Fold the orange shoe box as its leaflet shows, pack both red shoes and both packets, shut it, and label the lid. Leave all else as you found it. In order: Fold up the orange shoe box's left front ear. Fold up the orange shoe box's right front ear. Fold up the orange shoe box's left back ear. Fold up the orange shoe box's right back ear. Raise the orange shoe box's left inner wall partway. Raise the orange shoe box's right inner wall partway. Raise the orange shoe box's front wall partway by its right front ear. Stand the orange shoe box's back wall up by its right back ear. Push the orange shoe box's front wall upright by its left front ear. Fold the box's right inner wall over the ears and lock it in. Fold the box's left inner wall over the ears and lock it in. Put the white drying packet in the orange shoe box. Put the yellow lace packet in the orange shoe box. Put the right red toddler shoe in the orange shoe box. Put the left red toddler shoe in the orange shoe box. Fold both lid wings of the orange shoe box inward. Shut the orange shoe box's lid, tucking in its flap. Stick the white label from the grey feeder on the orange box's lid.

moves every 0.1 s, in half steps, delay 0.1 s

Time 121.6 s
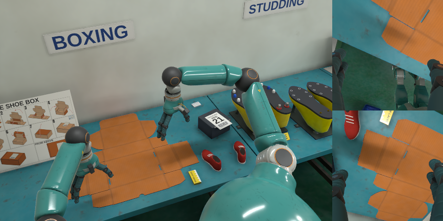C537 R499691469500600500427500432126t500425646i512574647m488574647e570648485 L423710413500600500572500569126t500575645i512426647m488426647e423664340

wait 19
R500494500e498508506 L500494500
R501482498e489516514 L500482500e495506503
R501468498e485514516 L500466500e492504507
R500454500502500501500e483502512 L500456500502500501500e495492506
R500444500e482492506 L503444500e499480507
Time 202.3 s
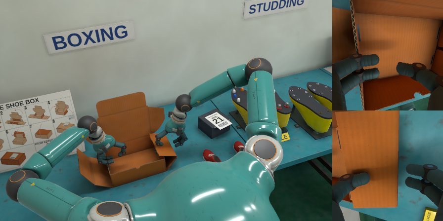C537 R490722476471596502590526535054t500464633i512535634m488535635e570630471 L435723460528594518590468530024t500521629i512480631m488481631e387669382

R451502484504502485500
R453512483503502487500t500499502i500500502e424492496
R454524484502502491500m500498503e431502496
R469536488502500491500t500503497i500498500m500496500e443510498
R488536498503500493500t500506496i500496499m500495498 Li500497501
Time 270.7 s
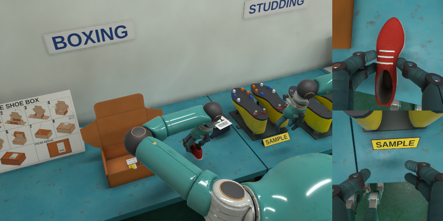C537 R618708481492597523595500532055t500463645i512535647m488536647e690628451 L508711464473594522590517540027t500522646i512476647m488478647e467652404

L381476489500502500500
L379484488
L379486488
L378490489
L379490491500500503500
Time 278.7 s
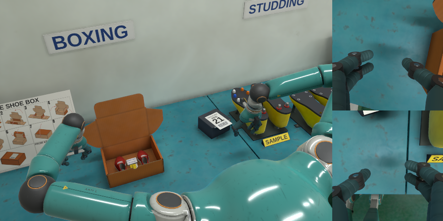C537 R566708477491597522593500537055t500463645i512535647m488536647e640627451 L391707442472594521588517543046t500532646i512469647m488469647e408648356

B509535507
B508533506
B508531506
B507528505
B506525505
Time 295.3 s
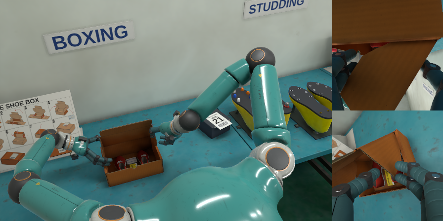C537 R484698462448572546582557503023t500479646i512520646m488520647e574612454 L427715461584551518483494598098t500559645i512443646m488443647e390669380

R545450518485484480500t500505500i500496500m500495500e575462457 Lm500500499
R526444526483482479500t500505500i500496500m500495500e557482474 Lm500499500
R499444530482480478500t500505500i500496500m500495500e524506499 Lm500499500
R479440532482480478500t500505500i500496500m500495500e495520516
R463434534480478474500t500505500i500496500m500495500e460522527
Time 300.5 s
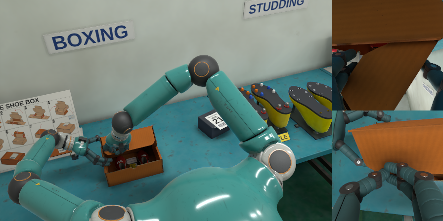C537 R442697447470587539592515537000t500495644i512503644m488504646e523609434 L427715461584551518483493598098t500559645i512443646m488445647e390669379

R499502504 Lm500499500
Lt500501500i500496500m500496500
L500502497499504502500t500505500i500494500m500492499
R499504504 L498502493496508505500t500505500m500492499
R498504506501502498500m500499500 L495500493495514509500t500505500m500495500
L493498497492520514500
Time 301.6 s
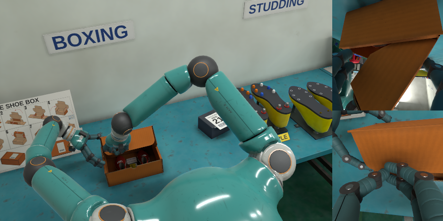C537 R442697447470587540592515536000t500495644i512503644m488503646e523609434 L423714460574567491514498599114t500567645i512437647m488437647e402665396

R503528490509500502500m500499499e485508493 L489518501534536522500t500498501
R502534484510500503500e482518501 L490520497541532520500t500497501
R503536487510500503500e481516498 L491522498540528517500
R503536490510500503500m500499500e476512488 L494522501537524514500t500495501
R503534490509502502500e478518495 L497520500534520512500
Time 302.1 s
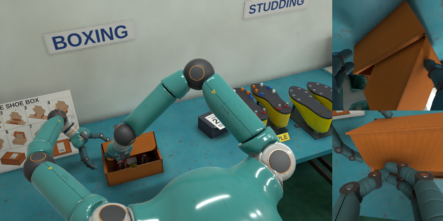C537 R443704444468583546592514537000t500495644i512503645m488503646e518611432 L419718461558582496544473585114t500568645i512436647m488437647e396661389

R502522494506502502500m500498500e488516503 L498514499522512507500t500494501
L501508498t500494501
Lt500493501
Lt500493501
R498502503 L501504496500502500500t500493502
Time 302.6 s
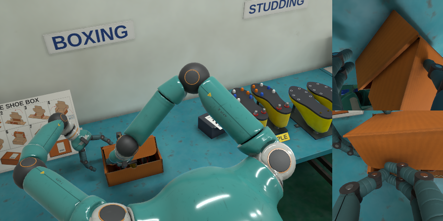C537 R443708442467581550592514537000t500494644i512503644m488503646e516613432 L419720461554584503551464578113t500567645i512436647m488437647e394661386

R499514502501500498500 L501512496506504499500t500493502
R500526500503500500500t500502500 L501518496511506499500t500492502
R501532498504500501500 L501520496511508499500
R501532498506500502500 L500518497510508497500t500491502
R500530500506500502500 L500518497510508497500
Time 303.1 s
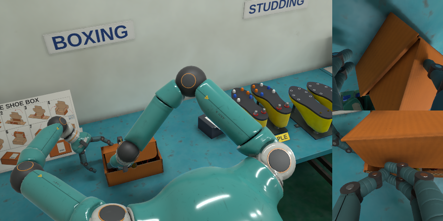C537 R444715441467578552592514538000t500495645i512503645m488503646e513617431 L418723462556582509554455571113t500567645i512436647m488437647e392663383

R500528500506500502500 L500518497508508499500t500490502
R499518502 L500514497503506500500
hold
Lt500489503
hold
hold
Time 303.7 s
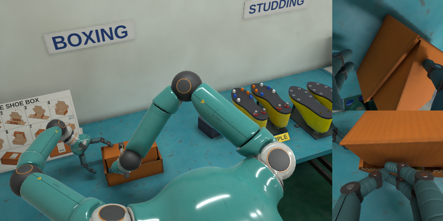C537 R444718441466577554591514538000t500495645i512503645m488503646e511619431 L418724462557582511556452568112t500566645i512436647m488437647e392664382

R500498497t500502499 L501512496t500489502
R506494492498500499500 L501516496
R529480492487500497500e533474516
R550460499474498497500e570456538 Lt500488502
R539440503470498496500e583452541
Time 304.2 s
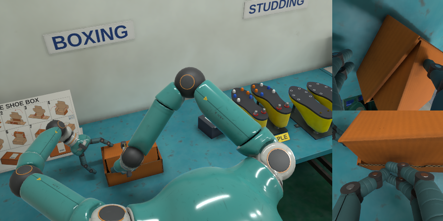C537 R451712439467584544591517537000t500495644i512505646m488503646e518614434 L418724462557581511556451567113t500566645i512436647m488437647e391665382

R515428510471498495500 Lt500487503
R498426516471498492500
R492434527472498490500 Lt500487503
R484458549473500492500
R479484568475500493500
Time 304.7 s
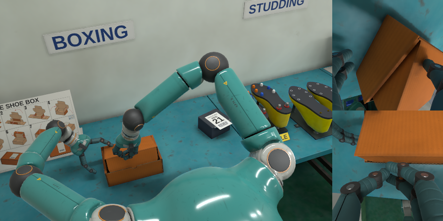C537 R450697447473594520593520532000t500495644i512505646m488503646e533613445 L418724462557581512556451567112t500566645i512436647m488437647e391665382

R482514565479500494500 Lt500486502
R485536547485500496500
R492546519
R498546499
R503546487
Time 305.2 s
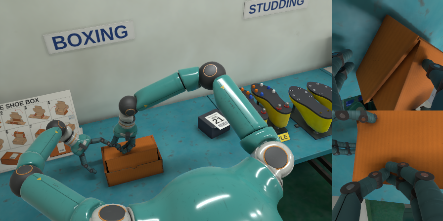C537 R448705454476596511593520531000t500495644i512505646m488503646e532624452 L418724462557581511556451567110t500564645i512436647m488437647e392665382

R504548488e490510500
R502542491e488510498 Lt500488502
R502536494e490510500
R501532496 L498498496t500491502
R500526497 L497490498t500493502
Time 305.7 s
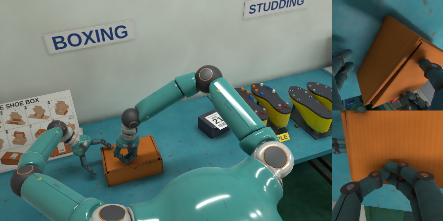C537 R448716452475596512593520531000t500495644i512505646m488503646e529627453 L418725461556582510557453567104t500557647i512436647m488437647e392664382

R500520497498500499500 L498494499t500497501
Lt500501500
L502498501t500508498
Lt500509498
Lt500508498
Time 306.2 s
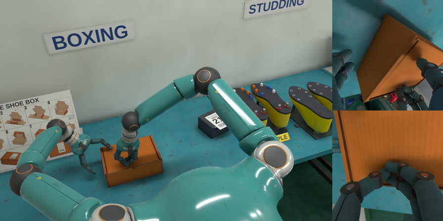C537 R448718451476596511593520531000t500495644i512505646m488503646e529628453 L418724461556582510557453568108t500562646i512436647m488437647e392664383

L500500500
R504480501 L493492502504506508500
R512444504t500501499 L481478505513516523500
R512434504m500499499 L474464507518524532500
R509460502 L474460507520528536500
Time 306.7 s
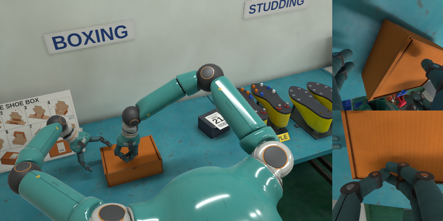C537 R450709452476596511593520531000t500495644i512505646m488503646e533624453 L414719462545588511570457558111t500565646i512436647m488437647e391659382

R522488510504498495500 L474462510518528538500
R556500529507494491500 L476460511518526538500
R584502542511492486500e555476511 L480456512518526538500
R595500545512492484500e558474508 L481454511518526538500
R593500544512492484500e558478508 L487464507513520528500t500490500i500509500m500508500e500466490
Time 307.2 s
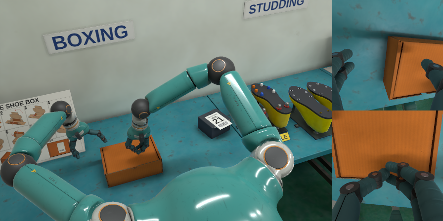C537 R466707460484597517593509536000t500495644i512505646m488503646e543619455 L408708465516597519593479531111t500565646i512436647m488437647e391649380

R590502544512492484500e558484508 L492484504507510513500t500486500i500512500m500512500
R571502533509494489500e543488504 Li500512500m500512500
R535502517503498493500t500502500 Li500512500m500512500
Lt500497500i500512500m500512500
Lt500497500i500512500m500512500
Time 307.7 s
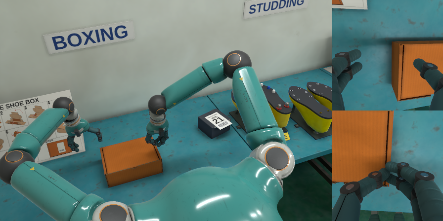C537 R481708467491597522591499540000t500495644i512505646m488503646e552616456 L406706466511597522595484526078t500551646i512456647m488456647e391647379

R498500499500500500500 Lt500494500i500512500m500512500
Rm500498499 Lt500492500i500512500m500512500 B500499500
Lt500491500i500512500m500512500 B500497499
Lt500491500i500512500m500512500 B499493499
Lt500489500i500512500m500512500 B499488498
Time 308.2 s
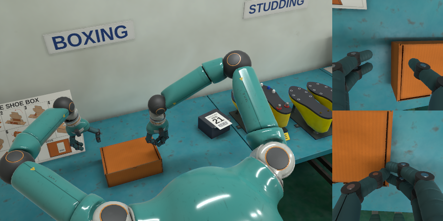C537 R482708467491597523592499540000t500495645i512505646m488504646e553616456 L408706466511597522595483526052t500540646i512471647m488471647e393647380

Lt500488500i500505500m500505500 B498483497
Lt500488500i500505500m500505500 B498479496
Lt500488500 B497476495
Lt500495499i500506499m500506499 B497473494
Lt500498500i500501500m500501500 B497470494
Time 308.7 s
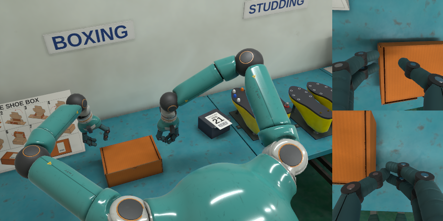C537 R497708472492597523592499539000t500495645i512505646m488504646e566616459 L423706473511597521595483525026t500524645i512481646m488481646e404647386

Lt500495499i500503499m500503499 B497467494
Lt500487496i500508497m500508497 B496465494
Lt500499500i500499500m500499500 B496463493
L501500498t500502501 B496462493
Li500495502 B496462493
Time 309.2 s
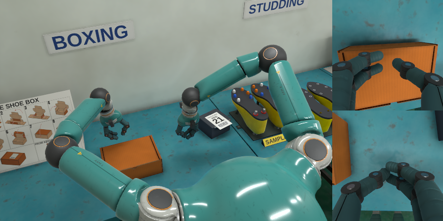C537 R519708479492597523593499536000t500495645i512505646m488504646e587616464 L445706481512597521596483522021t500520645i512482646m488482646e424647395

B496463493
B496463492
B496464493
B497466493
B497468494
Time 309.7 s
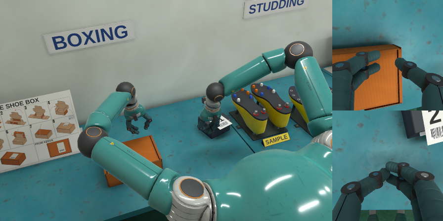C537 R539708484493597523594499534000t500495645i512505646m488504646e609616469 L465706489512597521597484520023t500521645i512480647m488480646e444647404

B497471494
B497474495
B498477496
B498481497
B498485497
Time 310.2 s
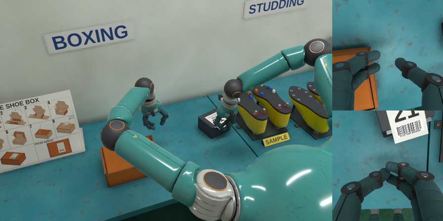C537 R555708488493597523595499532000t500495645i512505646m488504646e624616471 L481706494513597520597484518023t500521645i512480647m488480646e458647409

B499489497
B500494499
hold
hold
hold
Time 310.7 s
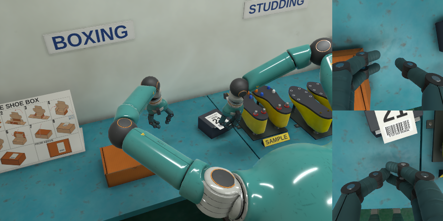C537 R558708489493597523595499532000t500495645i512505646m488504646e628616472 L484706495513597520597483518023t500521645i512480647m488480646e461647411

hold
hold
hold
hold
R528460510 L538504500508474493500
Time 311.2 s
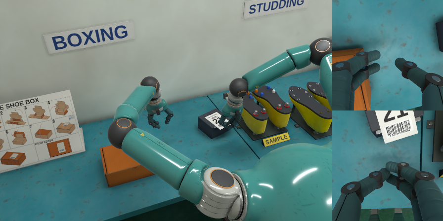C537 R558708489493597523595499532000t500495645i512505646m488504646e628616472 L484706495513597520597483518023t500521645i512480647m488480646e461647411

R559420522502500501500 L576508502518450487500
R583412528503500502500 L594504501522440485500
R593432531504500501500e601480476 L594500501521440483500
R599454536504500501500e602492474 L593498502521440483500
R605474538504500501500e606510477 L590496503521440483500
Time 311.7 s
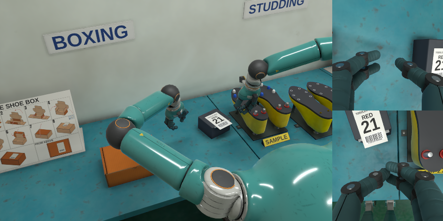C537 R582689498491596526595500532000t500495645i512505646m488504646e654611467 L509707497507588546570463561023t500521645i512480647m488480646e461644410

R610490539504500501500e612538485 L590492503521440483500
R613496541504500501500 L593490502522440482500
R614498543506500499500 L594490504522438482500
R614494540506500499500 L593492505521438481500
R614486540504500501500 L592498504522438482500
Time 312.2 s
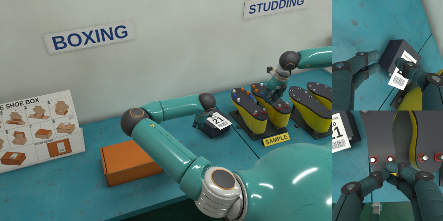C537 R613687508490595530595500532000t500495645i512505646m488504646e682622459 L534704498489578562522441578023t500521645i512480647m488480646e474645425

R607480539506502502500 L593510502521438483500e603520580
R570486525 L594526504521438483500e618530576
L593542505521438483500e630548568
R500498500 L589564507521440483500e636566555
L583580505520446485500
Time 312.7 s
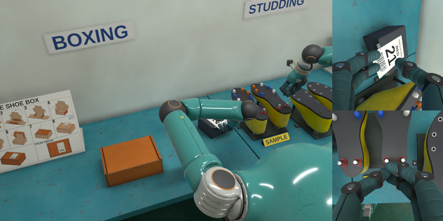C537 R625685513489594532595500532000t500496645i512505646m488504646e693627453 L556713500466569564476428565023t500521645i512480647m488480646e506656444

R500500500 L556558501513466490500
L522522497505486497500
L501502498501498498500
hold
L499500502
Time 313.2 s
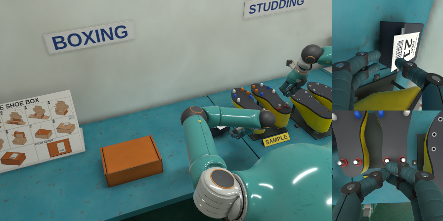C537 R624685512489594532595500532000t500496645i512505646m488504646e693627453 L562720500459567562463425556023t500521645i512480647m488480646e517663446

L493508512
L484516523
L482512526
L483504525
L485500522
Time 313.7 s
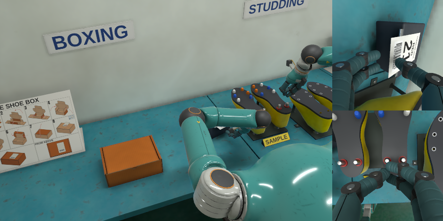C537 R624685513489594532595500532000t500496645i512505646m488504646e693627453 L559722505459567562463426556023t500521645i512480647m488480646e515664446

L487500520
L492500514
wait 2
Lt500497500i500503500m500503500
Lt500496500i500505500m500504500
Lt500496500i500505500m500504500
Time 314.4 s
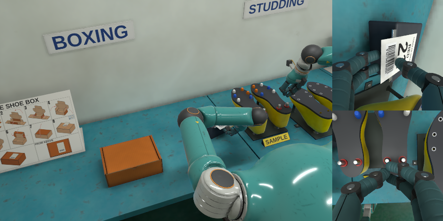C537 R625685513489594532595500532000t500496645i512505646m488504646e693627453 L557722508459567562463426556021t500519645i512482647m488481646e514664446

Lt500496500i500505500m500504500
Lt500496500i500505500m500504500
Lt500496500i500505500m500504500
Lt500496500i500505500m500504500
Lt500496500i500505500m500504500
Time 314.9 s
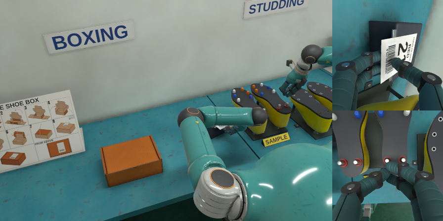C537 R625685513489594532595500532000t500496645i512505646m488504646e693627453 L557722508459567562463426556007t500513645i512490647m488488646e514664446

Lt500496500i500505500m500504500
Lt500496500i500505500m500504500
Lt500501500i500501499m500505500
Li500501499m500505500
Lt500490495i500509496m500506497
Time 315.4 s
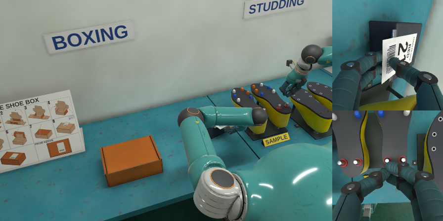C537 R625685512489594532595500532000t500496645i512505646m488504646e693627453 L557722508459567562463426556002t500511646i512493647m488492647e514664446

L500502500t500479489i500516493m500512493
Lt500471483i500522488m500518489
Lt500473484i500520490
hold
hold
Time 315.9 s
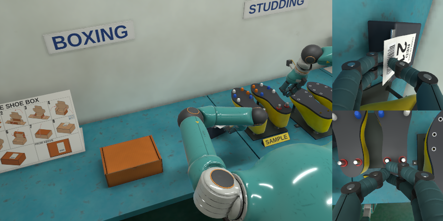C537 R624685513489594532595500532000t500496645i512505646m488504646e693627453 L557722508459566562463425555000t500508644i512495646m488495645e514664446

R445500502 L505492494t500475485
R389500504 L507478488
R364500504 L511458483
R367498504 L504434485500502500500
R369498503 L483412486503508502500
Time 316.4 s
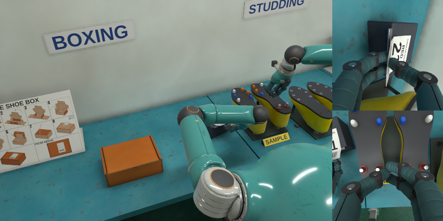C537 R599685514490594532595499531000t500496644i512505646m488504646e672620465 L558713505459567563464425556000t500508644i512497645m488496645e513659446

R377500504e389480537 L457398486505518504500
R420500500500498500500e429486518 L440392485507522503500e411426467
L434396483506524505500e405428455
L428408484502530507500e397438440
L420434485498536509500
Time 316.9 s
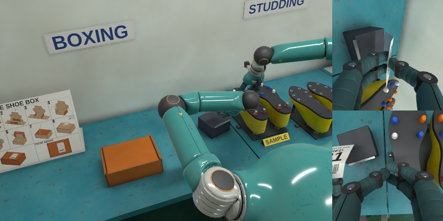C537 R582684514490594532595499532000t500496645i512505646m488504646e656617470 L545688502469562572477422558000t500508644i512497645m488496645e490641435

L418492481487540510500
R497502500 L426550474478542508500
L423572477480546497500
L423562484485544483500
L448534492494526485500e439516426
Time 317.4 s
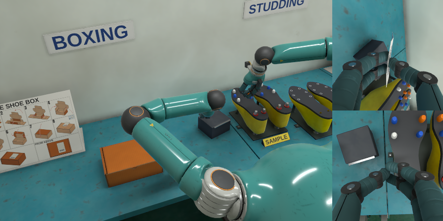C537 R582685514490594532595499532000t500496645i512505646m488504646e657617470 L525694496497571570504430571000t500508644i512497645m488496645e462646412

L481512498499510494500
hold
L502504501
Lt500474485i500517491m500515492
hold
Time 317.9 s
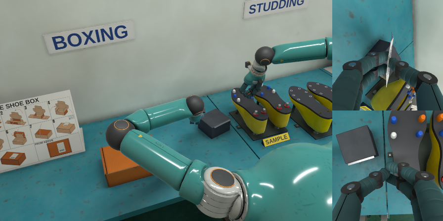C537 R582685514490594532595499532000t500496645i512505646m488504646e656617470 L521697495506572569507431572000t500508644i512497645m488496645e460646408

R498498499 L498498499
R500498500
R500498500 L500498500
hold
hold
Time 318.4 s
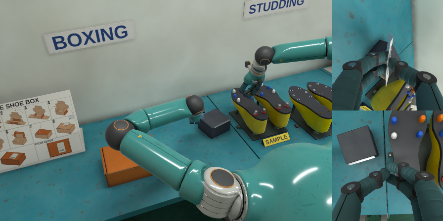C537 R582684514490594532595499532000t500496645i512505646m488504646e656616470 L521696495506572569507431572000t500507644i512497646m488495645e460646408

hold
B501501504
B503504515
B507508531
B510512546
B513516558
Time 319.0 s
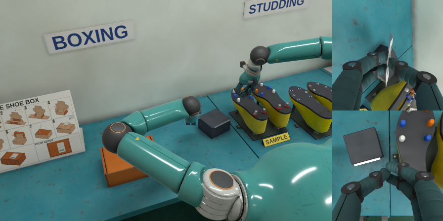C537 R566684514487594531592499540000t500496645i512505646m488504646e644616477 L507696490500572569501431572000t500507644i512497646m488495645e453646399

B514518566
B515518569
B514518568
B513516562
B511513551
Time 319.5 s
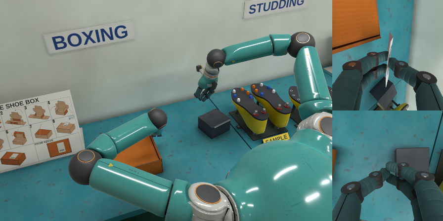C537 R518684508480594527579499561000t500496645i512505646m488504646e603616490 L467696470483572567483431570000t500507644i512497646m488495645e438646368

B508510538
B505506522
hold
hold
hold
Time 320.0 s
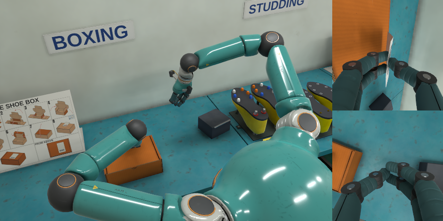C537 R505684503478594526574499567000t500496645i512505646m488504646e590616492 L456696462478572566478431568000t500507644i512497646m488495645e434646358

hold
hold
hold
hold
R466526475486514502500
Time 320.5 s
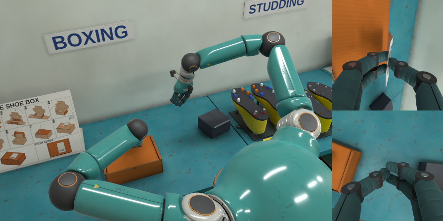C537 R505684503478594526574499567000t500496645i512505646m488504646e591616492 L456696462478572566478431568000t500507644i512497646m488495645e434646358

R432552451470528502500
R417566441464534500500
R419564441466536501500
R421564439465536503500e415542488
R427558444468532502500
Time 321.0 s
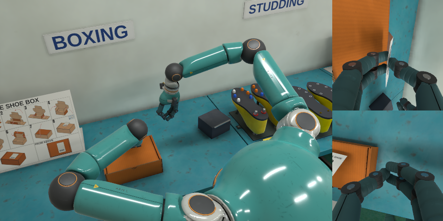C537 R485700488481598503591516539000t500496645i512505646m488504646e568625491 L456696462478572566478431568000t500507644i512497646m488495645e434646358

R453536465480520502500
R483512489
R500500500499500502500
hold
L500504500500498500500
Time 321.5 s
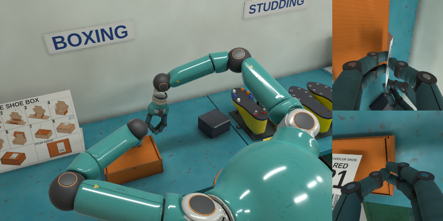C537 R479705483480598496593520530000t500496645i512505646m488504646e562630490 L456696462478572566478431568000t500507644i512497646m488495645e434646358

L499520502503492500500
L500536503504486501500
L503540500504488501500
L504536495
L502534488
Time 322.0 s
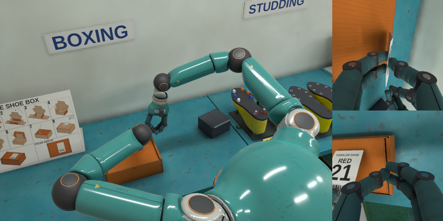C537 R479705484480598496593520530000t500496645i512505646m488504646e562630490 L456704462472570566473429565000t500507644i512497646m488495645e434652360

L505532484
L505530484e498510493
L505532484
L504532485
L504532485t500474484i500517492m500516492
